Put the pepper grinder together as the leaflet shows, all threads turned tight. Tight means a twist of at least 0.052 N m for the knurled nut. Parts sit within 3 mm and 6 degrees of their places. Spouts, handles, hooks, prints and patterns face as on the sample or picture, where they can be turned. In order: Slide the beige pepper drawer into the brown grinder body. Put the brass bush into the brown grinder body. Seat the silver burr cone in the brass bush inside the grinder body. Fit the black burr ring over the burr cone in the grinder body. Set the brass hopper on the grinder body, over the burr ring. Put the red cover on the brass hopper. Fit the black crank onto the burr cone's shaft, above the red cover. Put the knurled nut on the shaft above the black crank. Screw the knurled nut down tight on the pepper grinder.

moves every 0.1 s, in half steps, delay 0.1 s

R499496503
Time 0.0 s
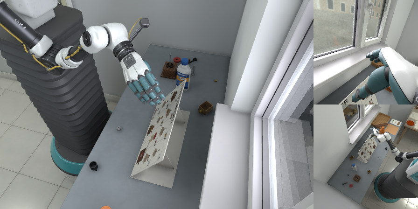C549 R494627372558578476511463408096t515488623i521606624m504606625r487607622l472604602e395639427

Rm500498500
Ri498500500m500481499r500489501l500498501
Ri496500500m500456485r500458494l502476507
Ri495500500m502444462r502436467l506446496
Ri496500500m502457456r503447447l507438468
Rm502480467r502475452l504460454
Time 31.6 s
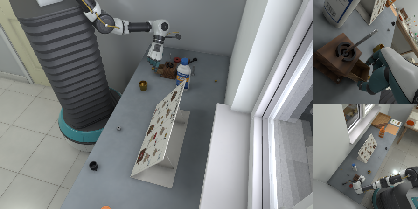C549 R491712501486599501484499401025t513519624i516572625m506545562r490543556l478542551e427643507

R508498503499512498500
R512496505498514496500t506521496
R512498505499516498500
R510496506499512498500
hold
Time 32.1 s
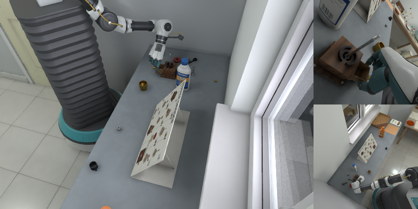C549 R494712502487599502473499404025t514519624i515572625m506545562r490543556l478542551e432640509

R499498503500502500500
hold
hold
R500498500499500498500
R503498501498500496500
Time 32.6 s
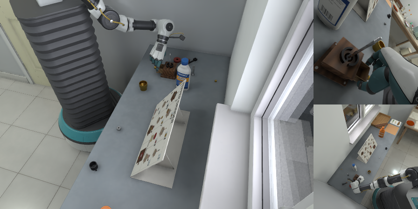C549 R494712502487599503470499405025t515519624i515572625m506545562r490543556l478542551e433639509

R504498500
R506498499
R505498497
R504498498
hold
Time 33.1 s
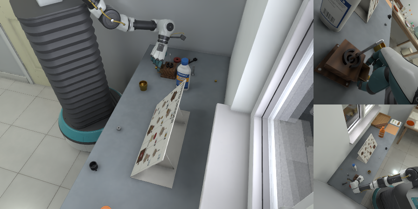C549 R496712502489599502470498404025t515519624i515572625m506545562r490543556l478542551e434639510

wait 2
Rt502511498i501490498
Rt500501500i500499500
Rt500498500i500502500
Rt500496500i500504500
Rt500494500i500507500m500499503r500499502l500499501
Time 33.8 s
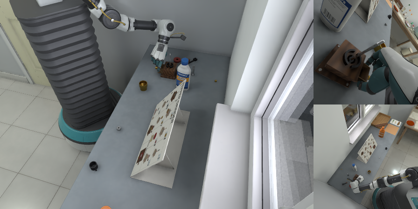C549 R496712502489599502470498404027t515517624i515574625m506545562r490543556l478542551e434638510

Ri500507500m500499507r500500504l500500503
Rt501497500i500504500m500498507r500499504l500499504
Rm500499507r500497504
R493496504500500496500t500501500m500500505r500498504l501498504
R483496506497500490500m500501504r500499505
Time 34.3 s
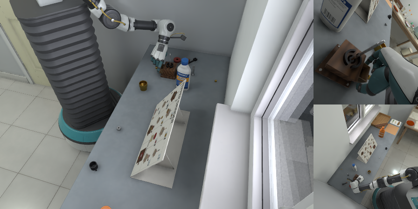C549 R496712502489599502470498405035t515512624i515581625m506543569r490542560l478541555e434638510

R467498510496500482500l501499503
R454498512494500474500r500500502
R448498508493500472500r500500501l500500502
R452498497495500476500r500500501
R463502480496500484500
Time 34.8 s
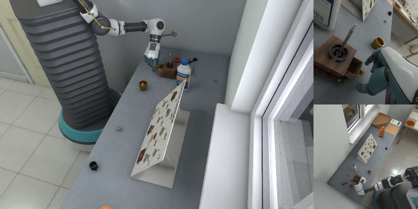C549 R489712504505600498470500405035t515513624i515581625m506544574r490540565l479539559e419646507

R476504461498500492500
R495504458
R515502472
R529498487
R532496493
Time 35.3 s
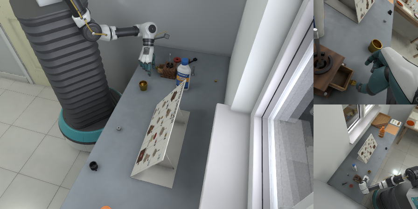C549 R485713496513599496470500405035t515513624i515581625m506544574r490540566l478539560e411649500

R529496495
R526496494
R520496495
R515496495
R510498497
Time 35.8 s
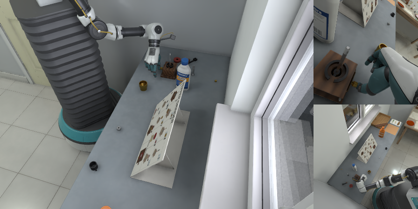C549 R492713494513599496470500405034t515513624i515581625m506544574r490540566l478539560e418647500

hold
hold
Rt501500500
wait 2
R502496499
R504496498
R506496499
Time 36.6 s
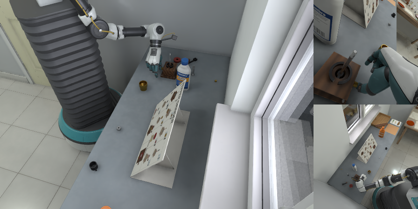C549 R494713494513599496470500405035t515513624i515581625m506544574r490540566l478539560e420646501

hold
R498496501
Rt504500500
hold
hold
